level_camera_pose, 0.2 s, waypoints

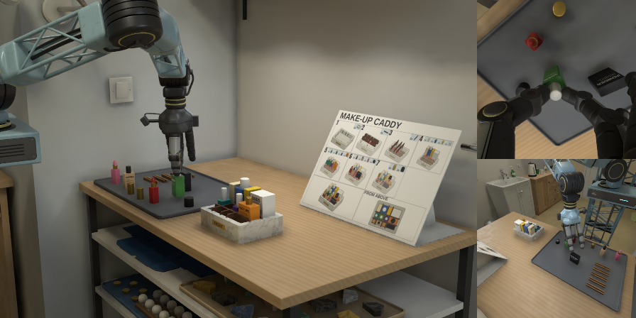R -182 437 1809, 0 100 6, 5 -6 100, 13, tips 0 -20 175, 30 102 173, 0 16 178, -30 103 173. Camera 544, 0 22 97, 100 1 0
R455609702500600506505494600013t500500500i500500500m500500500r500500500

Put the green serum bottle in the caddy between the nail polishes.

R458603697500600506504494600000t500508497i500495502m500486495r500505497
